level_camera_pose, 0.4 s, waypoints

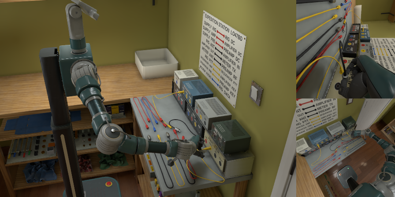R 254 957 1101, 73 66 18, -16 -8 98, 6, tips 19 31 107, 18 59 109, 7 45 63, -10 43 56, -22 41 51. Base. Camera 1031, -1 51 86, 100 1 0
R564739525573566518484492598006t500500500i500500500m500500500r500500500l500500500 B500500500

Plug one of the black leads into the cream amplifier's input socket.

R568739525572565523478491597000t500505497i501493496
